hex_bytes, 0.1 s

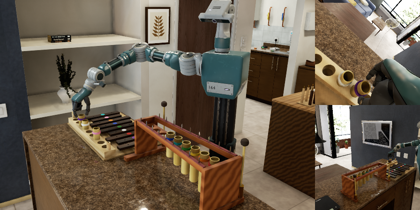R -397 560 1507, -1 100 1, -78 0 -63, 27, tips 15 18 124, 15 76 125, 7 44 75, -10 40 66, -21 39 59. Base. Camera 663, 0 32 95, 100 -1 0

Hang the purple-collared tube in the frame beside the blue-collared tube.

7FD7FD80B800800800B79800800800800800800800800800800800800800800800800800800
